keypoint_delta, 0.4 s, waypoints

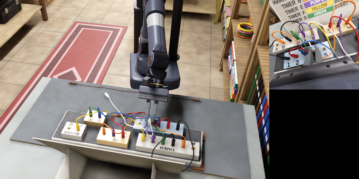R 62 809 794, -15 72 -68, -98 -1 21, 11. Base. Camera 1022, 0 64 77, 100 -1 0

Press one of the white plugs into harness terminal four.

R500498501491500501512500497 B500500500
